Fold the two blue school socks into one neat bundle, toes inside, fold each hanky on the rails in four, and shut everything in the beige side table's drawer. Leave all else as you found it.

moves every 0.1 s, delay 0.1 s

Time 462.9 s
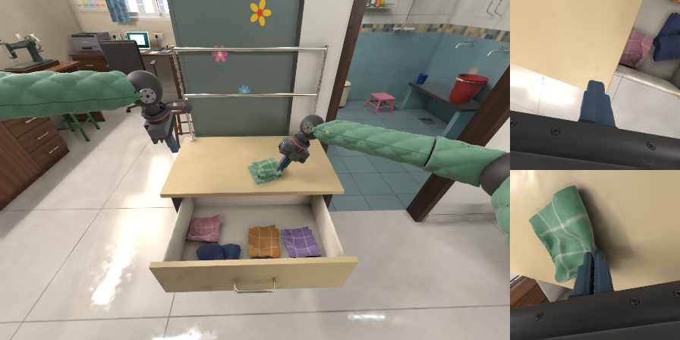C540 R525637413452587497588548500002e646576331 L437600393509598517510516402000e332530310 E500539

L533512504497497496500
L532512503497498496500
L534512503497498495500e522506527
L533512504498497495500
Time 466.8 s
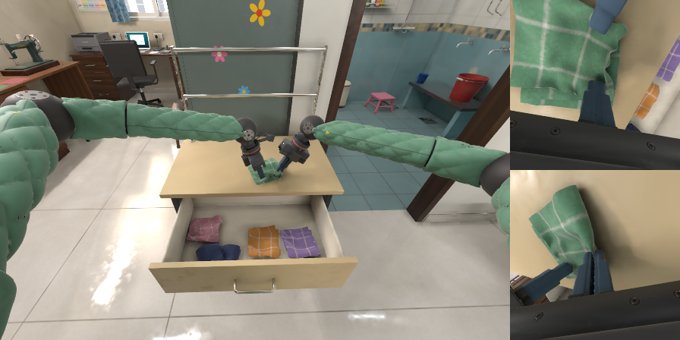C540 R525638412451587497587549500002e646576330 L508640405529596500526492404000e382550352 E500539

L500499499
L499500499
L498500498
L498500497
L497500495
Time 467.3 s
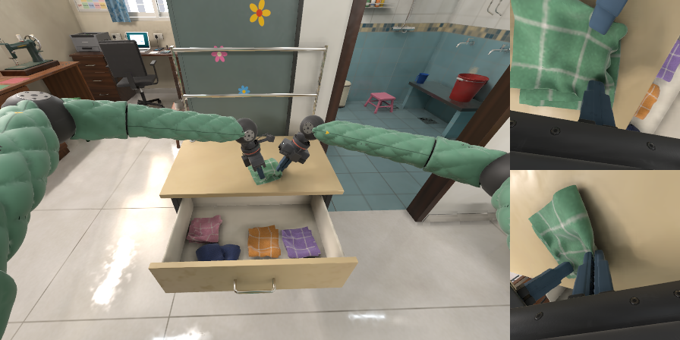C540 R525638412451587497587549500002e646576330 L508640405529596500526492404000e381551352 E500539

L497500494
L496500494
L496500494
L495500494
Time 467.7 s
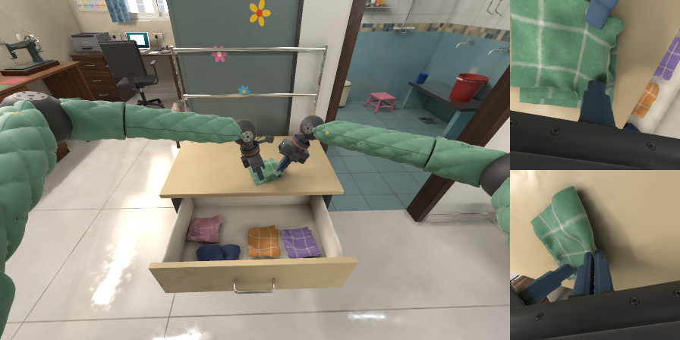C540 R525638412451587496587549500002e646576330 L507640403530596500526492404000e380550352 E500539

L495501494
L495501494
L496501494
L495501493
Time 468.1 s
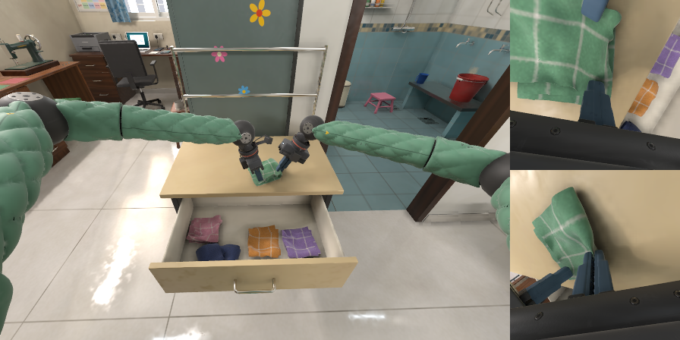C540 R525638412451587496587549500002e646576330 L505640401530595500526492404000e378550351 E500539

L496501494
hold
L498501497
hold
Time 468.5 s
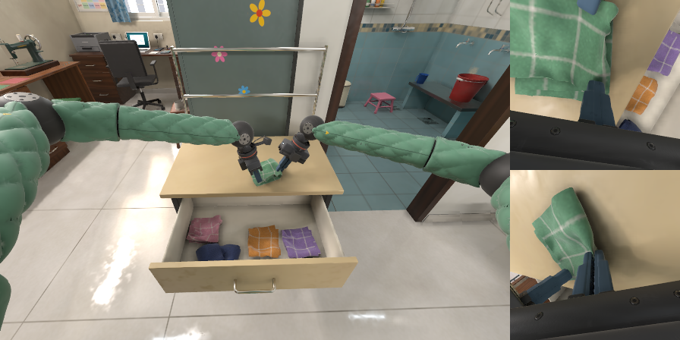C540 R525638412451587496587549500002e646576330 L505640400530595500526492404000e377550350 E500539

hold
R501499499500500499510
R501499499500500499518
R502499499
R502498499501500500515
R502497499
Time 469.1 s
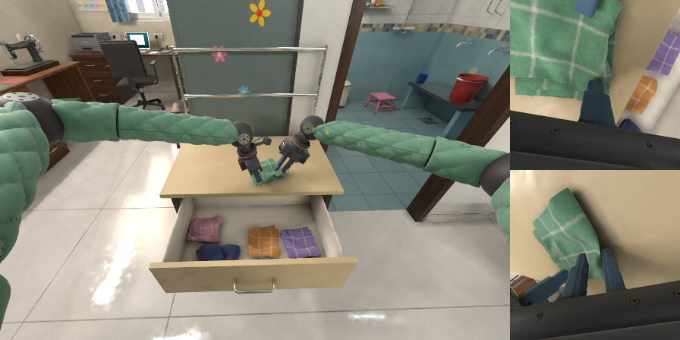C540 R525638412452588496588548500026e646576330 L505640400530595500526492404000e377550350 E500539

R502496499500500500504 L499500499
R504493499 L499498499
R506490499 L499494499499501500500
R508486499 L498489499
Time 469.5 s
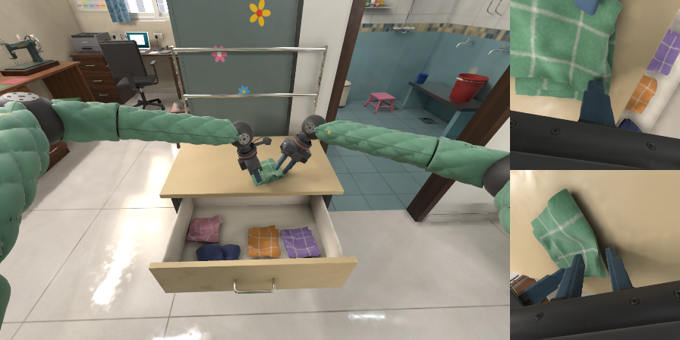C540 R527636412452587497587549500030e647575329 L504640400529596500526492404000e377550350 E500539

R509483498 L497486499
R507486498 L495486499
R503491499500500500503 L493486499
R502491500 L490483499
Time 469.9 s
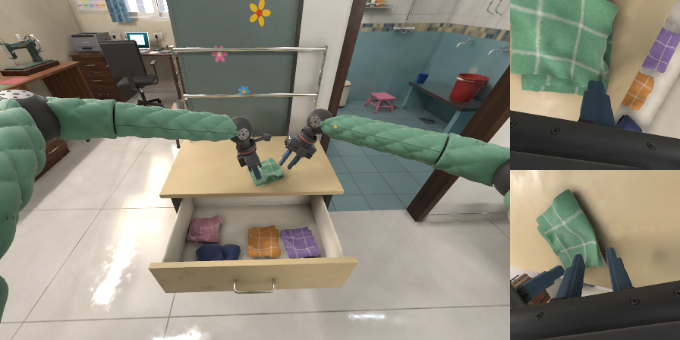C540 R530631412452587497587548500030e649573327 L503635400529596499525491404000e375548349 E500539

R503489501 L487478499e496492497
R503488501500499499500e496494505 L484475499500500501500
R502489501501498498500e494495506 L480474499501501503500
R501491501501497496500e491493509 L475476498502502505500
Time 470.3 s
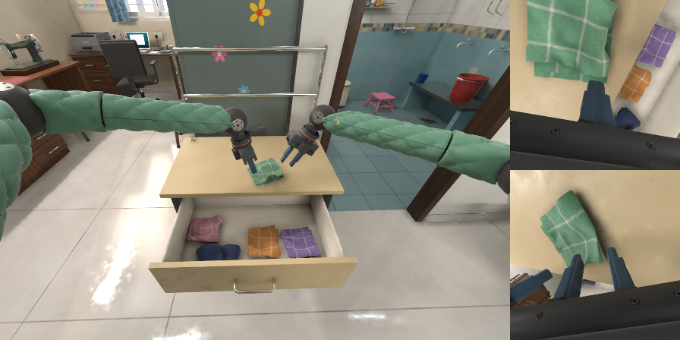C540 R532626413452588496588548501033e650570327 L498625400528596499525492403000e370541346 E500539

R500494500501496494500e488495511 L472478497503503506500
R499495501502495492500 L469481495503503507500
R498495501502494492500 L466481495504503508500
R497497500502495492500 L466483493504503508500
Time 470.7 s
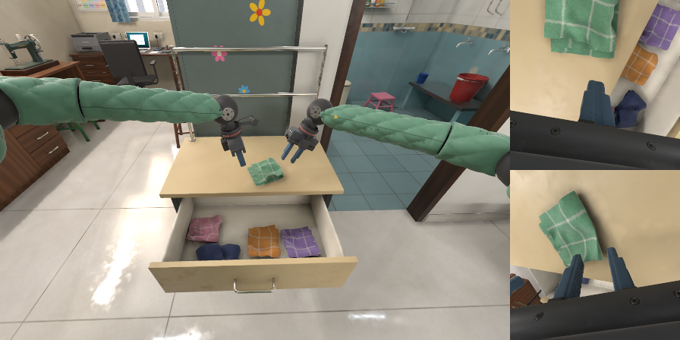C540 R532625414460592495591540507033e647566331 L486617399520598503521498402000e364535341 E500539

R498496501502495493500 L465483492503503508500e486489488
R497496501502494493500 L464483491503503508500e486487487
R497497501502494492500 L463485492503503508500e485489486
R496497501502495492500 L463485492504504508500e485489485
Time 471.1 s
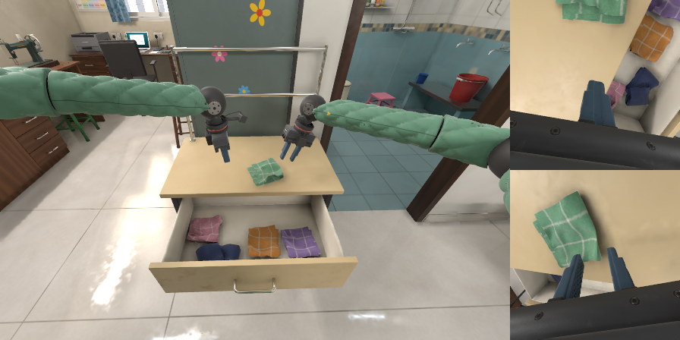C540 R531624414470595495594530516033e643563335 L471611396509599507517506402000e355529333 E500539

R497497501502495493500 L465485493504504508500
R497499501502495493500 L465484493503503506500
R497499501502496494500 L466484494503502504500
R496498502501497495500 L466485495503502502500
